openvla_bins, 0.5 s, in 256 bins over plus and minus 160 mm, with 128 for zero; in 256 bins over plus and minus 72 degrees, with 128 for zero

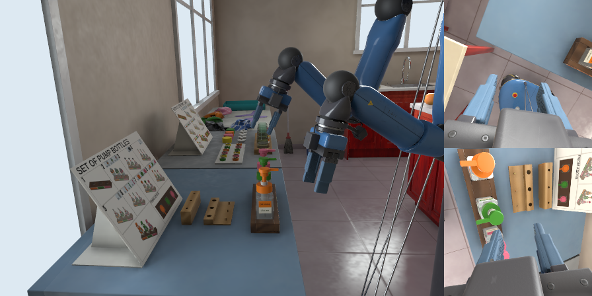R 126 -66 1065, -37 91 21, -93 -36 -9, 45. L 219 81 786, -19 96 22, -14 -25 96, 59. Base. Camera 499, -5 -97 -26

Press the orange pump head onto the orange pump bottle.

128 86 161 94 192 152 123 128 128 128 128 128 128 161 128 128 128
